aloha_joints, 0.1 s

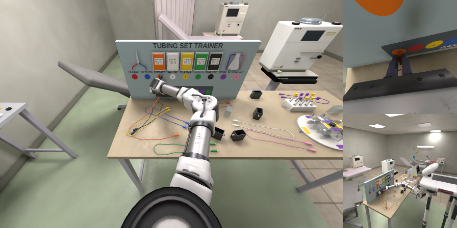R joints 25 92 -105 68 -121 48 60, 1021 87 85, 70 1 -71, 1 -100 0, 11. Torso joints 683. Base. Head 0 45. Camera 248 0 628, 71 0 -71, 0 -100 0
[0.441, 1.604, -1.826, 1.187, -2.111, 0.830, 1.048, 0.10, 0.683, 0.000, 0.000, 0.000, 0.001, 0.786]

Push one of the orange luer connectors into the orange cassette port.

[0.411, 1.585, -1.826, 1.115, -2.122, 0.789, 1.024, 0.00, 0.683, 0.000, 0.000, 0.000, 0.003, 0.786]
